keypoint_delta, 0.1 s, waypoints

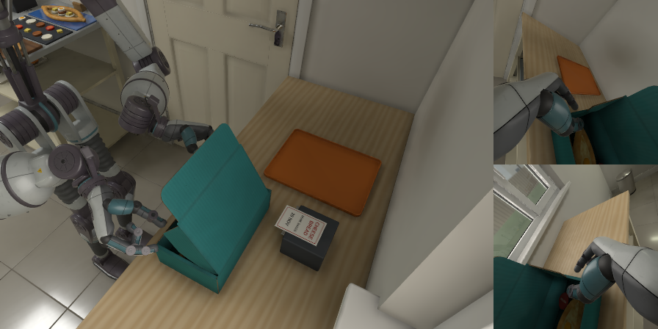R -194 651 377, 93 36 -7, -19 31 -93, 20, tips 22 30 153, 23 88 155, 9 54 90. L -71 658 619, 59 35 -73, -68 -27 -68, 11, tips 22 -36 153, 24 -81 155, 9 -54 91. Base. Camera 783, 2 74 68, 100 -3 0

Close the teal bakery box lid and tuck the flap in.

R492487468496499538499514512t500489500i498511500m500500502 L487476500498513504494506498t501500500i500500500m500500501 B500500500
